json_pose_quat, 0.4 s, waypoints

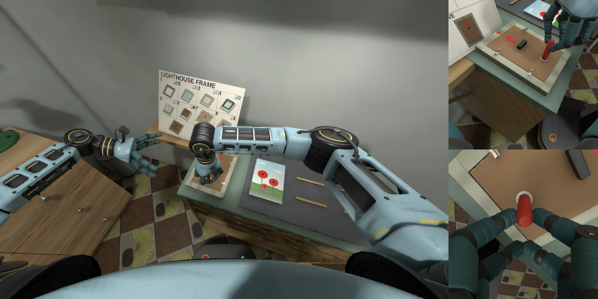R 387 54 78, -1 0 -100, 56 -83 0, 10, tips 18 -12 131, 19 15 130, -19 6 128, -19 -6 128. L 445 237 151, 12 -89 -44, -97 -21 16, 112, tips 19 88 117, 19 -88 117, -19 -88 118, -19 87 118. Base. Camera 128 2 603, 60 -1 -80, -1 -100 0
{"right": {"position": [0.387, 0.054, 0.078], "rotation": [0.000, -0.957, -0.291, 0.005], "gripper": 0.010, "thumb": [0.018, -0.012, 0.131], "index": [0.019, 0.015, 0.130], "middle": [-0.019, 0.006, 0.128], "ring": [-0.019, -0.006, 0.128]}, "left": {"position": [0.445, 0.237, 0.151], "rotation": [0.382, 0.685, -0.501, 0.367], "gripper": 0.112, "thumb": [0.019, 0.088, 0.117], "index": [0.019, -0.088, 0.117], "middle": [-0.019, -0.088, 0.118], "ring": [-0.019, 0.087, 0.118]}, "base": [0.000, 0.000, 0.000]}

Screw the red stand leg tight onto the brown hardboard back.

{"right": {"position": [0.386, 0.072, 0.078], "rotation": [0.001, -0.971, 0.237, 0.005], "gripper": 0.000, "thumb": [0.019, 0.000, 0.125], "index": [0.019, -0.004, 0.122], "middle": [-0.019, -0.005, 0.122], "ring": [-0.019, 0.005, 0.122]}, "left": {"thumb": [0.019, 0.089, 0.117], "index": [0.019, -0.089, 0.118], "middle": [-0.019, -0.088, 0.117], "ring": [-0.019, 0.089, 0.117]}}
